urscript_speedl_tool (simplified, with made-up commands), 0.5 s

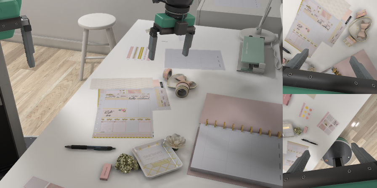R -263 294 542, 0 100 0, -88 0 -48, 110. L 83 453 923, -12 99 -3, 88 12 45, 110. Camera 638, 0 54 84, 100 0 0

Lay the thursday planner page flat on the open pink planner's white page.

right: speedl(in_tool([0.000, 0.000, 0.000, 0.00, 0.00, 0.00]), a=5)
right: rq_move(0)
left: speedl(in_tool([-0.057, -0.107, 0.084, 0.05, 0.03, 0.21]), a=5)
left: rq_move(0)
